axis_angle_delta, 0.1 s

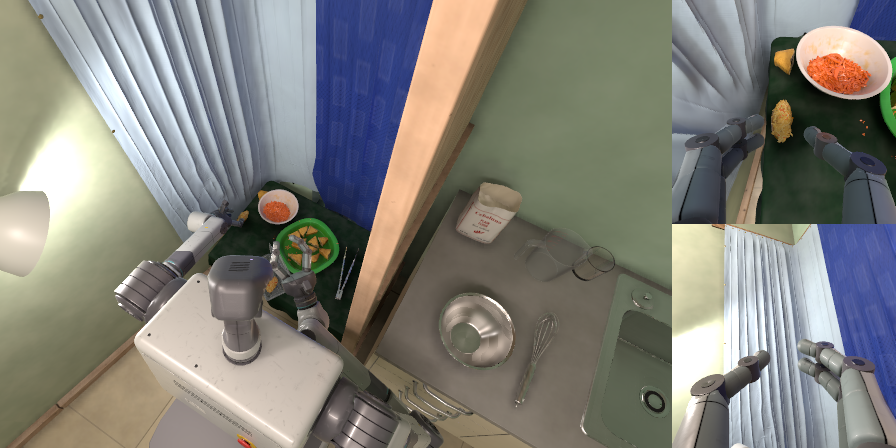R 375 124 598, 51 70 51, 82 -56 -6, 30, tips 0 -24 146, 12 23 147, -12 23 147. L 557 529 88, 64 -3 -77, -4 -100 0, 44, tips 0 31 145, 12 -30 147, -12 -30 147. Camera 3 -191 1605, 43 20 -88, 50 -87 5

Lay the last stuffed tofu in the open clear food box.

right position: 0.0 0.0 0.0; gripper: 3.0; thumb: 0.0 0.0 0.1; index: 0.0 0.0 0.0; middle: 0.0 0.0 0.0
left position: 0.5 0.0 -0.8; rotation: -0.54 0.00 -0.84 0.1; gripper: 4.4; thumb: 0.0 0.0 0.0; index: 0.0 0.0 0.0; middle: 0.0 -0.1 0.0
